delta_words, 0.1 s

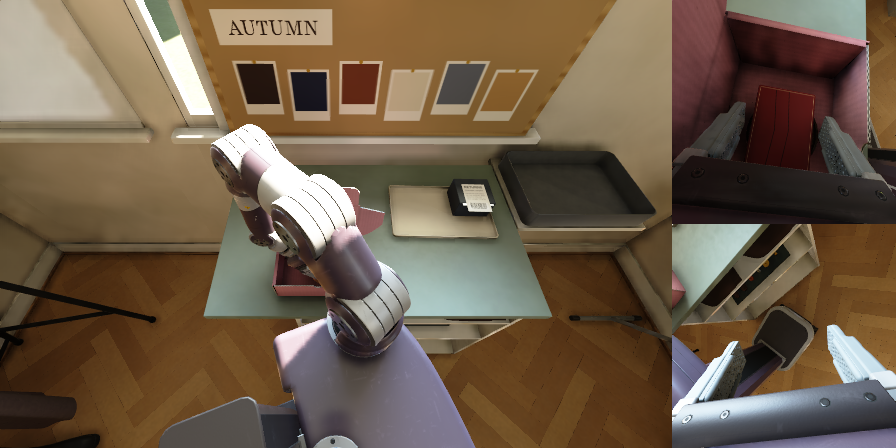R 415 541 -113, -6 90 42, 87 26 -42, 94. L -32 774 375, 65 76 -1, -1 -1 -100, 84. Base. Head 70 57. Camera 1636, 0 84 55, 100 0 0

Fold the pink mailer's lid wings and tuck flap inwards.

R right 5 down 1 away 2 ccw 1 tipright 1 close 40 L left 2 up 4 away 1 tipaway 0 B500500500 E499500
